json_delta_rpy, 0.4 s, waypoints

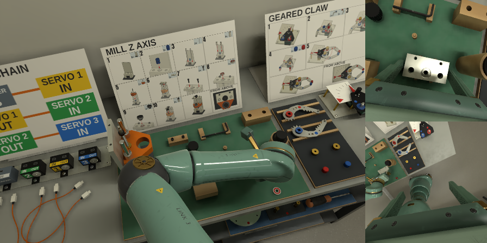R 423 -199 426, 0 0 -100, 0 -100 0, 110. L 464 152 31, 41 9 -91, 20 -98 0, 110. Base. Camera 137 304 737, 58 5 -82, -2 -100 -7

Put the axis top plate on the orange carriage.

{"right": {"position": {"x": 0.0, "y": 0.1, "z": 0.0}}, "left": {"position": {"x": -0.5, "y": 0.3, "z": 0.3}, "grip": 0.82}, "base": {"forward": 0.0, "left": -0.1, "turn_left": 0.0}}
